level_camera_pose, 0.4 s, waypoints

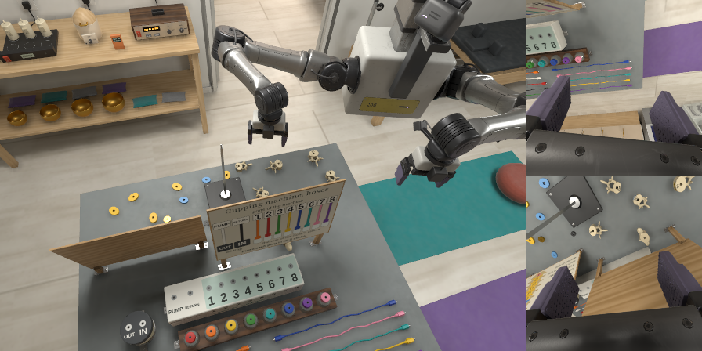R 56 807 663, 0 100 0, 100 0 -3, 94. L 447 698 458, 0 100 0, 100 0 -3, 94. Base. Camera 1258, 5 84 54, 100 -5 0
R514702416500600500600500497094 L612674365500600500600500497094 B500500500

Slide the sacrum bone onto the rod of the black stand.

L612675365500600500600500497094 B455486585
